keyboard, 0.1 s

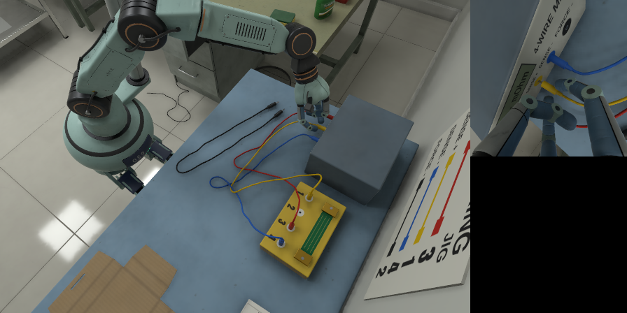R 201 691 488, 34 87 -35, -69 49 53, 29, tips 0 28 102, 17 9 146, -17 10 147. Base. Camera 744, -6 87 49, 100 6 0

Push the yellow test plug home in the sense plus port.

> a4 f2 w1 k1 q1 l4 x1
